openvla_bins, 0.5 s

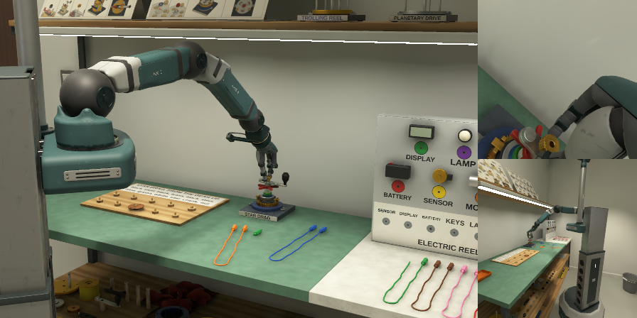R 94 55 1983, 5 97 23, 51 -23 83, 9, tips 14 29 124, 16 61 125, 6 44 68. Base. Camera 1462, 0 -97 -23

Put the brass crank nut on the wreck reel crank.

129 129 127 172 196 193 0 128 129 128 128 128 128 128 128 127 128 128 128
